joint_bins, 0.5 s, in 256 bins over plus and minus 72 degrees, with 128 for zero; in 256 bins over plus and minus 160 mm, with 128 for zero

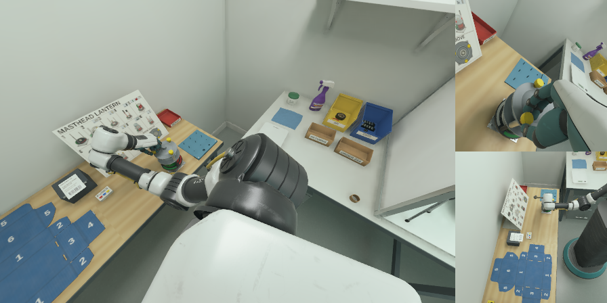R joints 34 0 68 -38 -109 95, 502 -338 970, 0 -1 -100, -26 -96 1, 13, tips 14 33 124, 24 62 125, 5 59 124, -10 43 56, -22 42 51. Torso joints 460. Base. Head -69 54. Camera 18 -71 1553, 22 -55 -81, -93 -37 0

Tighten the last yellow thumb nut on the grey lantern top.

109 131 161 137 153 72 55 123 110 133 130 141 132 128 135 130 128 128 128 128 128 128 128 128 128 128 128 128
